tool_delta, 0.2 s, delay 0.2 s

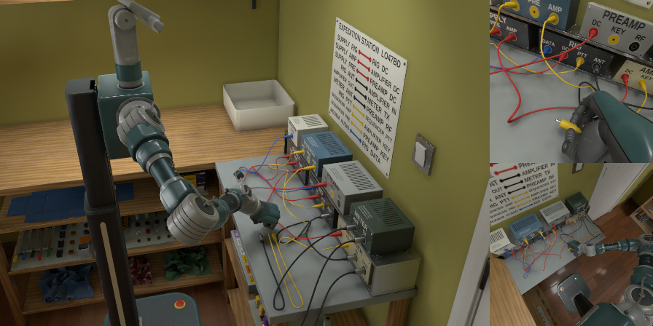R 53 1005 1302, -8 93 35, 99 2 17, 0, tips 18 36 105, 19 57 107, 6 44 67, -9 40 59, -21 39 54. Base. Camera 1031, -1 51 86, 100 1 0

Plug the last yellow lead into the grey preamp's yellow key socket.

R508532439493510552500t501513493i503487493m500501497r500501497l500501498 B500500500
